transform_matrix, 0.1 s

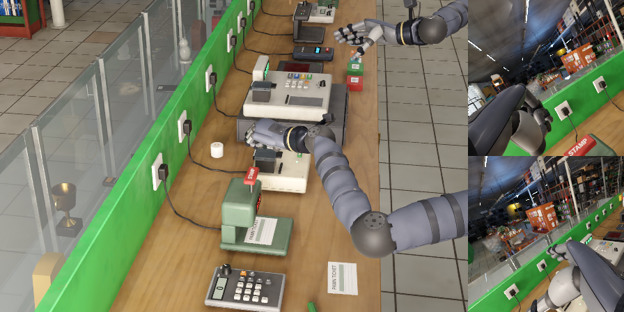R 465 -272 529, 82 31 -48, 45 -87 20, 96, tips 15 -12 123, 21 106 124, 4 106 125, -13 107 122, -28 104 102. L 679 -61 320, 49 -39 -78, -77 23 -60, 0, tips 22 -44 81, 17 -48 124, 6 -43 74, -10 -40 66, -22 -38 60. Camera 452 1442 1143, 16 -86 -49, -98 -18 -1
right matrix: 0.355 0.447 0.821 0.465 0.379 -0.872 0.311 -0.272 0.855 0.201 -0.479 0.529; gripper: 0.096; thumb: 0.015 -0.012 0.123; index: 0.021 0.106 0.124; middle: 0.004 0.106 0.125; ring: -0.013 0.107 0.122; little: -0.028 0.104 0.102
left matrix: -0.409 -0.768 0.493 0.679 -0.894 0.228 -0.386 -0.061 0.184 -0.599 -0.780 0.320; gripper: 0.000; thumb: 0.022 -0.044 0.081; index: 0.017 -0.048 0.124; middle: 0.006 -0.043 0.074; ring: -0.010 -0.040 0.066; little: -0.022 -0.038 0.060

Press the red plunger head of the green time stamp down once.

right matrix: 0.354 0.448 0.821 0.465 0.379 -0.871 0.312 -0.272 0.855 0.201 -0.478 0.529
left matrix: -0.441 -0.741 0.507 0.689 -0.896 0.326 -0.302 -0.071 0.059 -0.588 -0.807 0.292; index: 0.017 -0.047 0.125; middle: 0.006 -0.044 0.074; ring: -0.010 -0.040 0.067
